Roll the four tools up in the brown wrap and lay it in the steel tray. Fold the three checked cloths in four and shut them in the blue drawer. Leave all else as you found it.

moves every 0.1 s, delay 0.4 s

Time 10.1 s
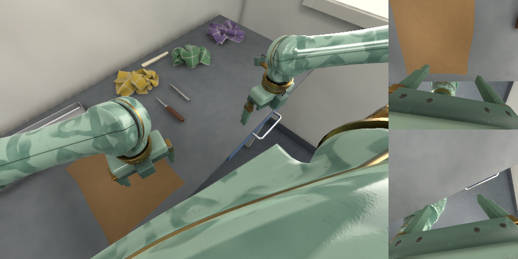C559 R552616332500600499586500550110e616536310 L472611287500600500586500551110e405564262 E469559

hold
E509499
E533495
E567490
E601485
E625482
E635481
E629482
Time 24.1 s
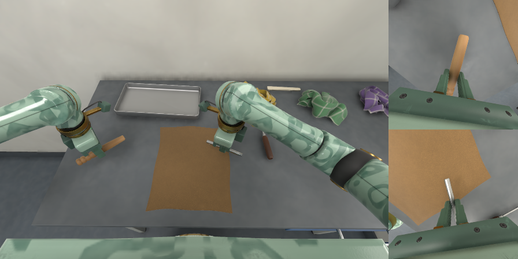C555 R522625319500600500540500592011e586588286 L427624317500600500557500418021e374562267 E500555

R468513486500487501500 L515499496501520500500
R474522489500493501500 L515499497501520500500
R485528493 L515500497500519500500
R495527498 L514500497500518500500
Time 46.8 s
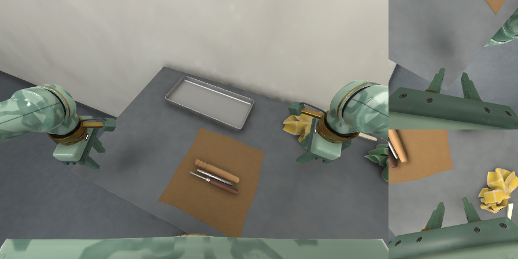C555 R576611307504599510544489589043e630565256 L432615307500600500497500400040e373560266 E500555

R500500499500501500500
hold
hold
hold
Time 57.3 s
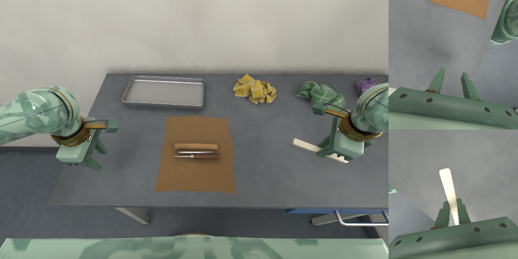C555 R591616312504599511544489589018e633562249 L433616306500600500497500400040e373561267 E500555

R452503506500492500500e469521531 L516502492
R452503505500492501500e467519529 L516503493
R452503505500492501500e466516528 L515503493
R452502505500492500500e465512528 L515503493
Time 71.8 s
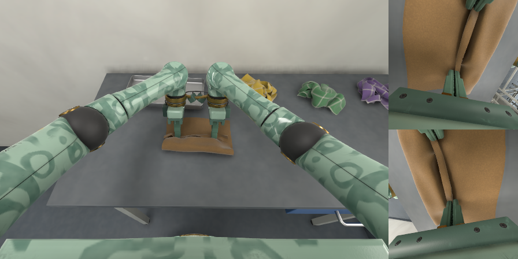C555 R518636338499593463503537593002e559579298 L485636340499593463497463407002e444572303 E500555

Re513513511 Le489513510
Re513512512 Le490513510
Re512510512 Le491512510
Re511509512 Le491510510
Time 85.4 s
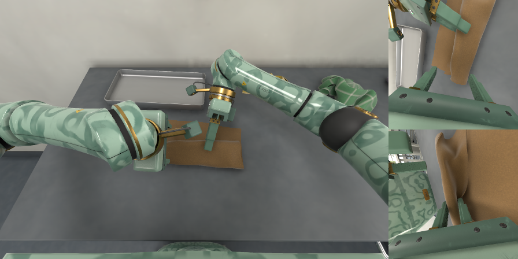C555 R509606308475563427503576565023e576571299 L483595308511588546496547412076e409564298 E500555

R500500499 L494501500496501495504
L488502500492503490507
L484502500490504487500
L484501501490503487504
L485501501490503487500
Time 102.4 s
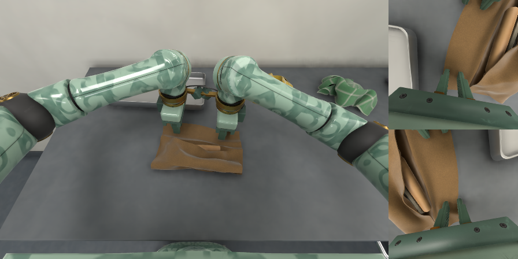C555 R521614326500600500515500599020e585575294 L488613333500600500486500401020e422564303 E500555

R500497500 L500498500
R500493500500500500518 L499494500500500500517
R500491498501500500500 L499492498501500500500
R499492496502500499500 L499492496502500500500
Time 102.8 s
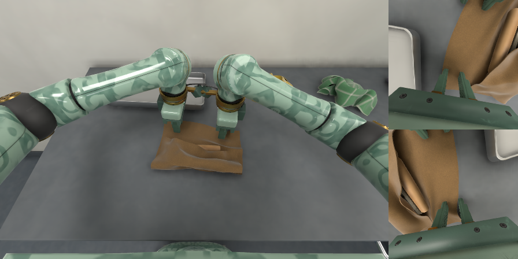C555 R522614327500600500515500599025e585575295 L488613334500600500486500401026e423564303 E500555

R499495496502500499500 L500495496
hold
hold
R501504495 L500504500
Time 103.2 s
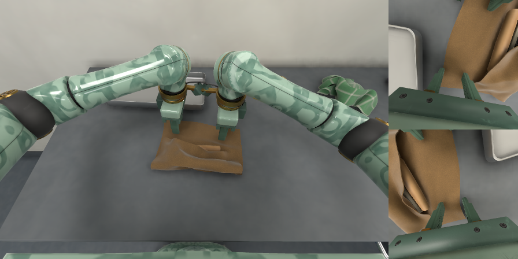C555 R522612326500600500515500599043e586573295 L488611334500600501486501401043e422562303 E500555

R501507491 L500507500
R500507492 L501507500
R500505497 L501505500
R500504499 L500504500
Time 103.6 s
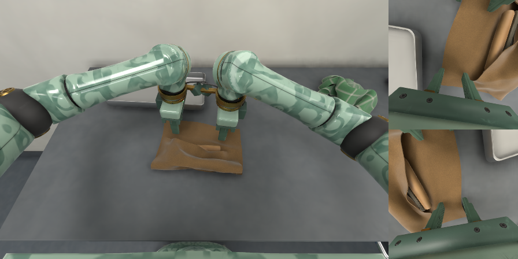C555 R522611326501600502515498599043e586572296 L488610333500600502486502401043e422562303 E500555

R500504500 L500504500
hold
hold
R500503499500500500494 L499503499501500500494
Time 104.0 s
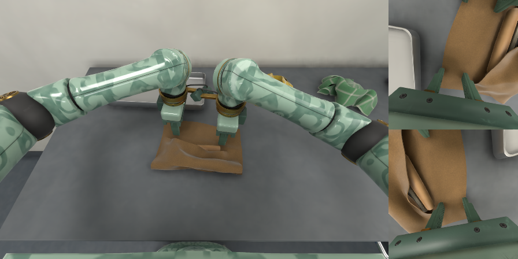C555 R522613323501600502515498599043e587574294 L488613333500600502486502401043e422563303 E500555

R500503498 L499503497
R500503497 L499503497501500500495
R500503497501500500494
R500503497 L499503498500500500495
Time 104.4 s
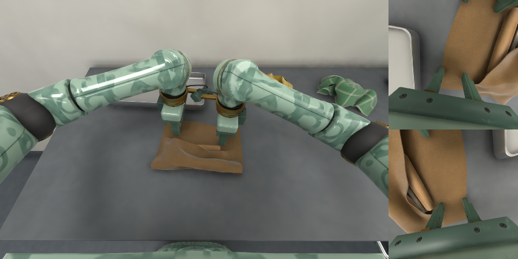C555 R522614324500600502515498599043e587575294 L488613334500600501486501401043e422564303 E500555

R500503497500500500496 L499503497
hold
hold
hold
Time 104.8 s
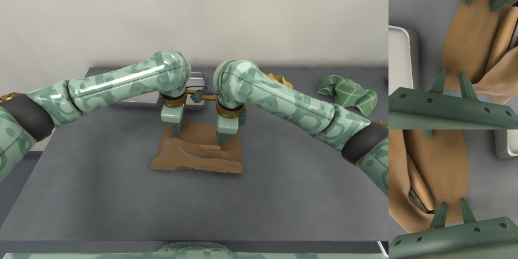C555 R522614323500600502515498599031e587575294 L488613333500600502486502401032e422564303 E500555

R500503499499500500495 L499503499500500500495
R500503498 L499503498
R500503498500501500495 L499503498500500500495
R500503497 L499503497
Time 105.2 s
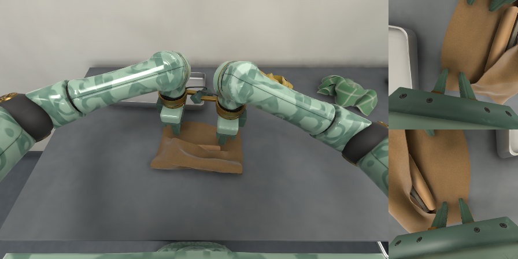C555 R521614322500600502515498599027e587575294 L488613332500600502486502401027e421564303 E500555

R500503497500500500494 L499503497500500500495
R500503497 L499503497
R500503497499500500496e498505497 L499503497500500501496
R500503496 L499503496
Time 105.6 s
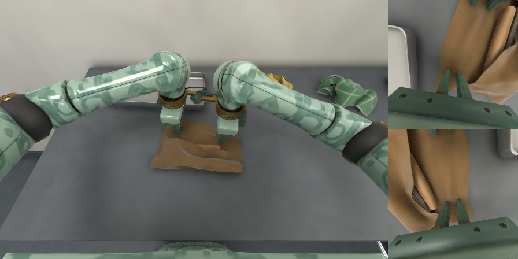C555 R521614322500600501516499599017e587575294 L487613332501600502486502401017e421564303 E500555

R500503496500500500497 L499503496500500500497
R500503496
hold
hold
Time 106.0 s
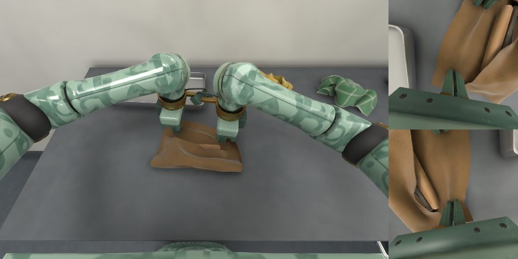C555 R521614321500600501516499599005e587575294 L487613331500600502486502401005e421564303 E500555

hold
R500503499499500499504
hold
hold
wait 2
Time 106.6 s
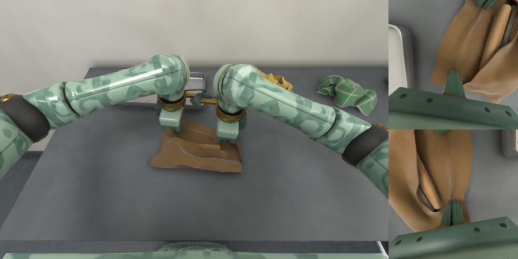C555 R521614320500600502515498599001e587576293 L487613330501600502486502401000e420564302 E500555

L500496499
R500502499 L500489500500500501515
R500497499499500500500 L500485502
R500492500 L500486503500500500516
R500489500 L501487503
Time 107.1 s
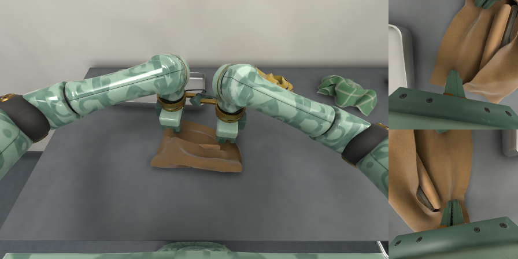C555 R521614320500600501515499599002e587575294 L487613330501600502486502401000e420564302 E500555

R500488499 L501487503499500500516
R500489497 L501488502
R500489497 L501489502e502496502
R500493498499500500500 L500493501
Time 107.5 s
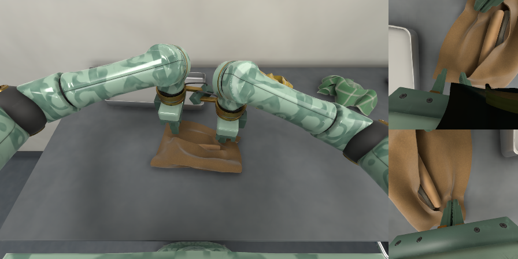C555 R521612320500600501515499599002e587574294 L487608331500600502486502401030e420560304 E500555

L500497500
hold
hold
L502509500
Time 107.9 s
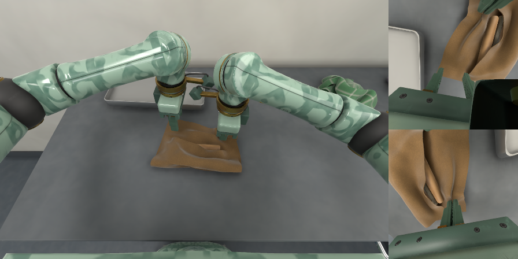C555 R521607319500600501515499599002e588570296 L488603332500600501486501401046e421557305 E500555

L505519500500500500497
L506523499
L506521499
L504515499
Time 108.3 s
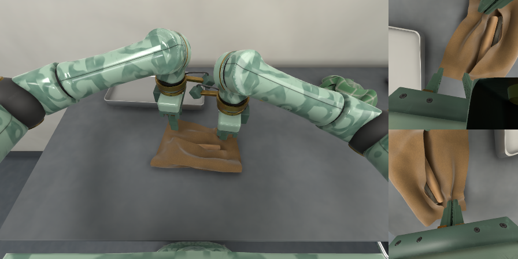C555 R521607319500600500516500599002e588569296 L488603332500600501486501401046e421557305 E500555

L501508499
L500504500
L500503500
hold
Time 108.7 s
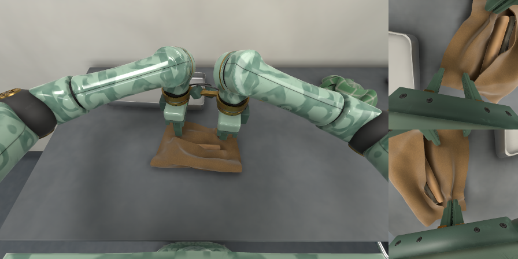C555 R521607319500600500515500599002e588569296 L490612332500600501486501401043e424562304 E500555

hold
L499503499500500500494
hold
L499503498500500500494
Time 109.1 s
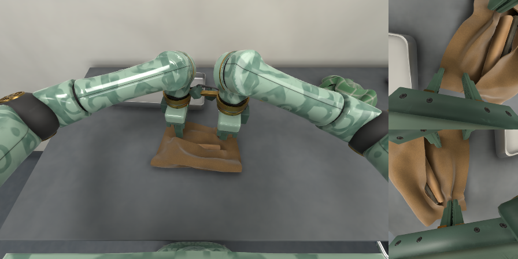C555 R521607319500600500516500599002e588569297 L490613332500600501486501401043e424564304 E500555

hold
L499503498500500500495
hold
L499503498500500500495
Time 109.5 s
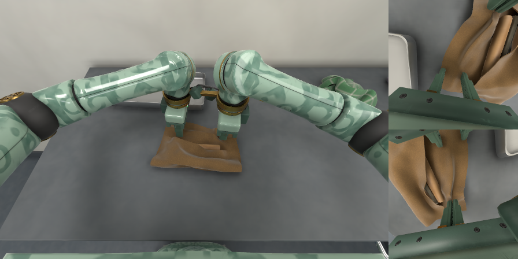C555 R521607319500600500516500599002e588569297 L490613332500600501486501401032e424564303 E500555

L499503497
L499503497500500501495
hold
L500503498500500500494
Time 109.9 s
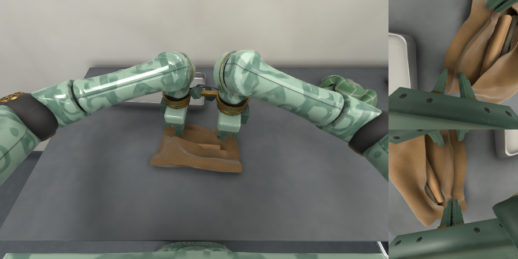C555 R521607319500600500515500599002e588569297 L490613331501600501486501401022e423564303 E500555

hold
L499503498500500500496
L499503497
L499503497499500500497
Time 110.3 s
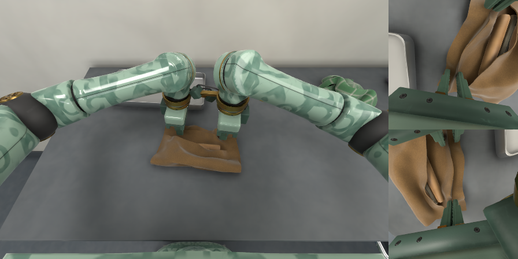C555 R521607319500600500516500599002e588569297 L490613331500600501486501401012e423564303 E500555

hold
hold
hold
L500503499500500501497
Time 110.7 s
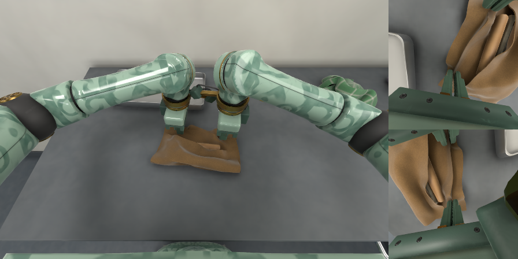C555 R521607319500600500516500599002e588569297 L490613330500600502486502401002e423564303 E500555

hold
hold
R500498499 L500497498499500500504
R500496499 L500491497
R500493498 L500485497499500500500
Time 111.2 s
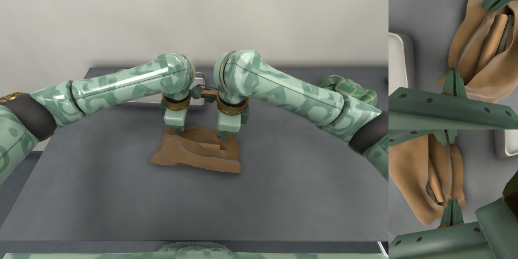C555 R521607319500600500516500599002e588569297 L490613330500600501486501401002e423564303 E500555

R499492497 L500483495
R499491496 L500484493
R500491495 L499484491
R500489494 L499485489
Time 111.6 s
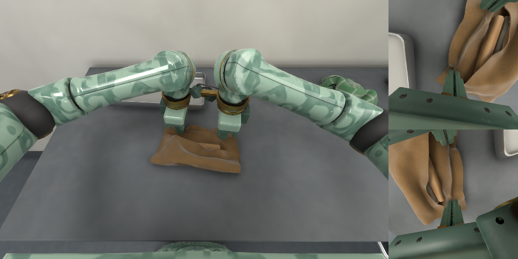C555 R521606319500600500516500599002e588569297 L490611329500600501486501401002e423563303 E500555

R500488493 L499485488
R500488492 L499485487e497491501
R500488492 L500486487
R500487492e502492502 L500486486
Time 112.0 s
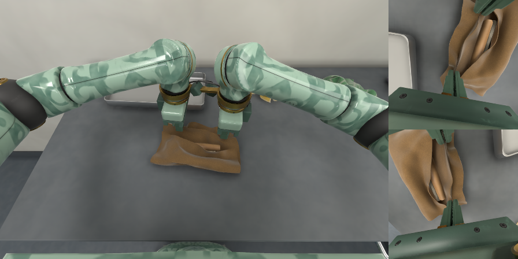C555 R521603317500600500516500599002e589565298 L490604326500600500486500401002e422558305 E500555

R500486492 L499486486
R500487491 L499487487
R500488491 L499488489
R500493494 L500493493
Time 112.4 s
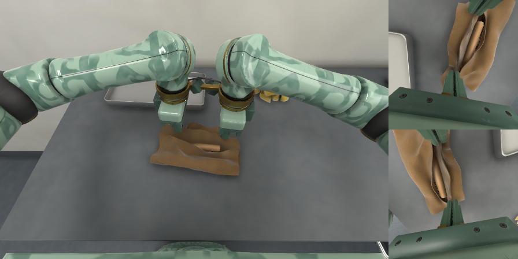C555 R521598314500600500516500599002e590561299 L490598321500600500486500401002e420554306 E500555

L500497496
hold
R500499500
hold
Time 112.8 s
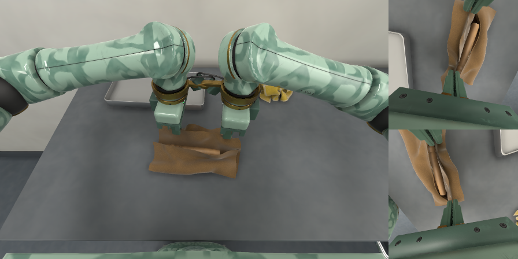C555 R521593311501600500515500599002e590557300 L489593316500600500486500401002e419549306 E500555

hold
hold
hold
R500501500 L500500500499499500500
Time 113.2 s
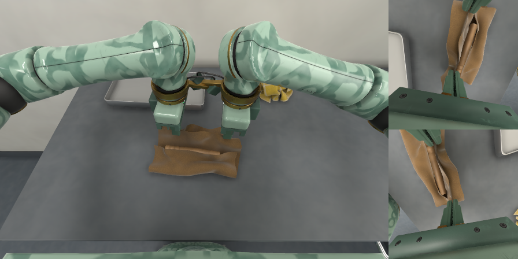C555 R521593311501600500516500599002e591556301 L489593316500600500486500401002e419548306 E500555

R500506501 L500505501496499500500
R500511502 L501511503493500499500
R500515504 L500515505491500498500
R500517506 L500517507490500498500
R500518509 L500518510490499498500
R500518511e496521494 L501517512491499498500
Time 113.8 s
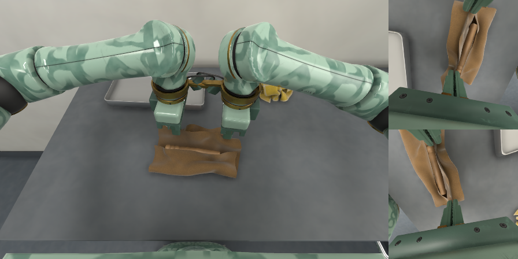C555 R521594311501600500516500599002e591557300 L489594316500600498487498401002e419549306 E500555

R500517513 L501516513491499498500
R501517514 L501517514491500499500
R501515515 L501515515491499499500
R501514515 L501514514491499499500
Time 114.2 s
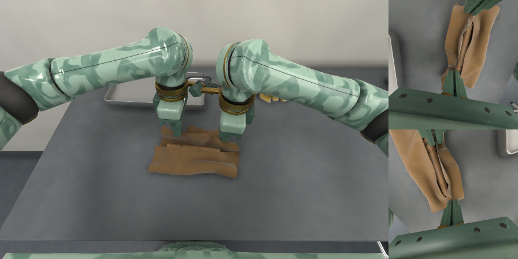C555 R521601314501600499516501599002e590563299 L490601319503599483486484402002e420555305 E500555

R500512514 L501511512491499498500
R500509511 L501509510491499499500
R500505506 L501505506
hold
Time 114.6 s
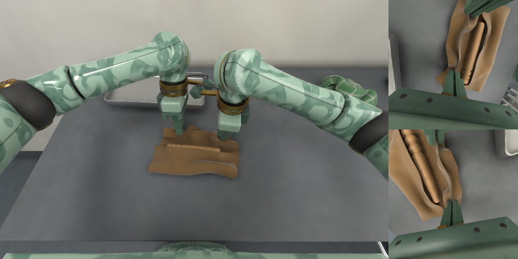C555 R521608319500600499515501599002e588570296 L490608325505595470487470405002e425559305 E500555

hold
L499501499500500499500
hold
hold
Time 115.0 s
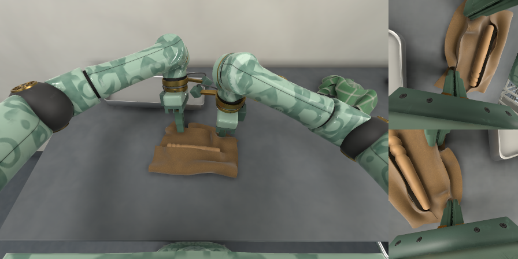C555 R521612324500600499516500599002e586573295 L490611329507591458487459410002e432560306 E500555

R500499499500500500512
hold
hold
R500500500
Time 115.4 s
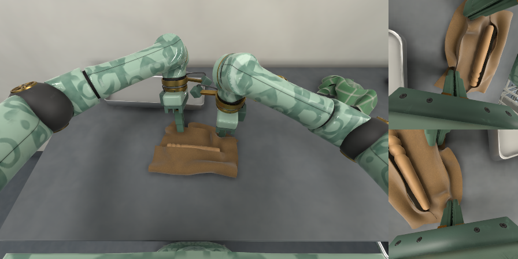C555 R521612324500600500516500599002e586573295 L490612329507591458487460409002e431560306 E500555

R500500500500500500508
R500499500
R500496499500500500504
R500491499
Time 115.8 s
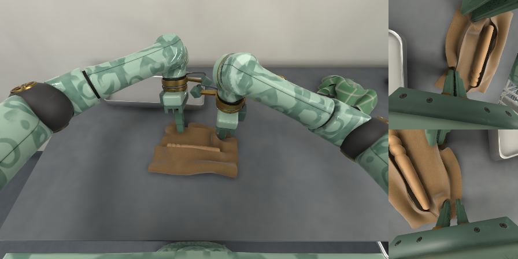C555 R521612324500600500516500599014e586573295 L490612329507591458487460409002e431560306 E500555

R499485499501500500504
R496478494501500501500e501487506
R492474487500499502503
R484480478500499503500
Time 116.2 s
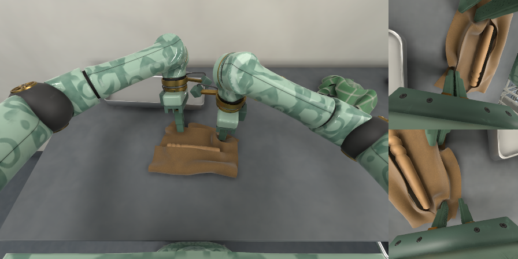C555 R521611324500600500516500599026e586573295 L490612329507591458487460409002e431560306 E500555

R478489472500499503503
R475497470500499503500
R477500472
R481505477500500502500e488509500
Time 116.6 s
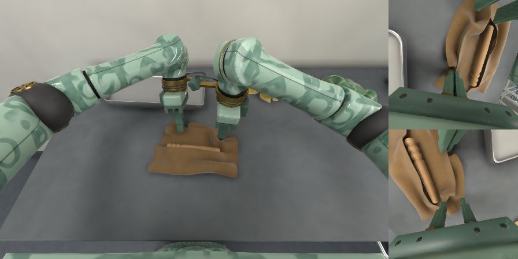C555 R519602321498600501515499599033e587567298 L490612330507591458487460409002e431560306 E500555

R486508483500500502500
R493506491
R498502496500500501503
R500500499
